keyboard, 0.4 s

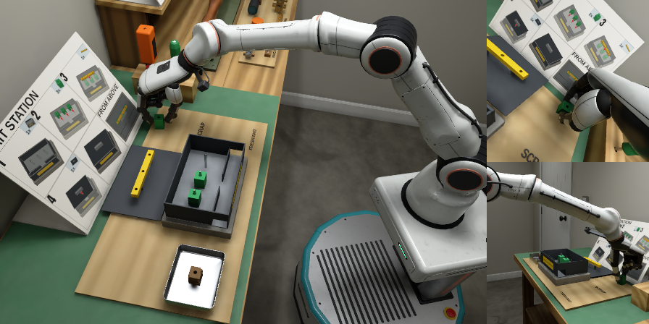R -191 804 801, -6 100 -1, -100 -6 -4, 12, tips 22 45 176, 28 94 178, 3 62 105, -14 57 94, -30 55 85. Base. Camera 852, 5 78 63, 100 -6 0

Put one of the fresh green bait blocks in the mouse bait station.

> x3 thumb 0 4 0 index 1 3 0 middle -1 0 0
